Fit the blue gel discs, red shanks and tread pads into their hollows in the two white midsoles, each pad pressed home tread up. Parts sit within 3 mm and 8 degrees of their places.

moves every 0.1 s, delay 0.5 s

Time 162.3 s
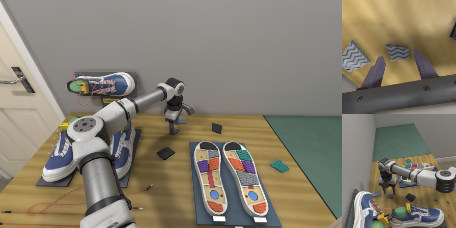C538 R501635389500600499462499407056e443575321

R500506500
R500508500
R500507500
R500505499
R500503499
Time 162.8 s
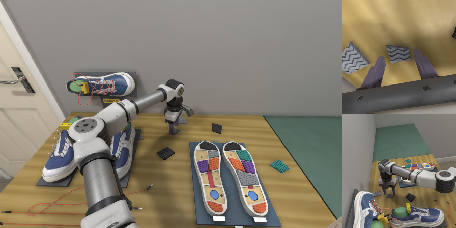C538 R501636390500600498461499408056e443576322

hold
hold
R500500500501500500484
hold
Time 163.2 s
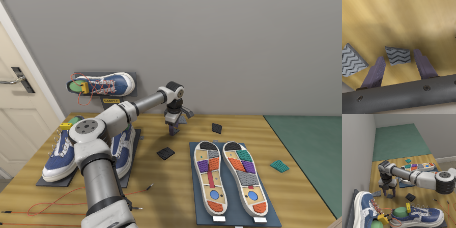C538 R501639390500600499462499408056e443577322

hold
hold
hold
hold
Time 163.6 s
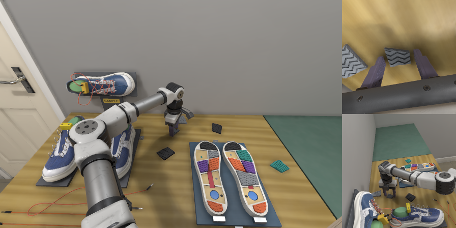C538 R501640389500600499462499408056e443577322

hold
R500500500500500500497
R500500500500500500497
hold
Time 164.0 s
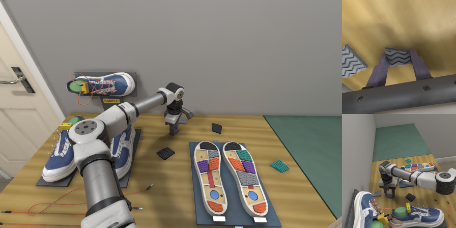C538 R501639389500600499462500408042e442577321

hold
R501494500
R502487499500501500500e501498501
R509477494500504500500
R517471487500509500500
R528472479500515501500
R538477474499519500500
R542485470499522500500
R543490469500523500500
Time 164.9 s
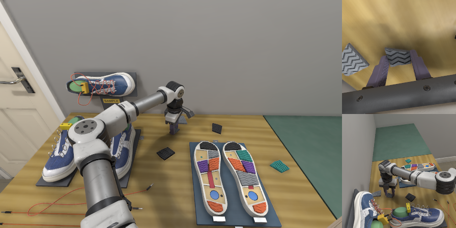C538 R502637389500600499461499408042e442577321

R544495468500524500500
R545498468499524500500
R545500469499523500500
R544502469500523500500
